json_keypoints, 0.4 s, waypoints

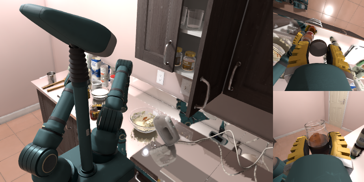R 417 -337 115, 51 86 -6, 86 -51 4, 51. L 462 -297 233, 0 0 -100, 99 12 0, 44. Camera -618 387 1020, 58 -64 -51, -72 -69 5
{"right": {"points": [355.6, -440.3, 122.3, 386.1, -319.2, 113.3, 447.5, -355.5, 116.2]}, "left": {"points": [461.9, -296.2, 353.0, 493.5, -292.8, 232.9, 429.5, -300.5, 233.1]}}

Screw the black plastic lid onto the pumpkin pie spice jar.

{"right": {"points": [368.3, -419.1, 106.3, 432.1, -313.0, 105.5, 475.1, -356.5, 105.5]}, "left": {"points": [456.6, -331.3, 334.5, 482.0, -322.7, 214.4, 431.2, -342.2, 214.6]}}
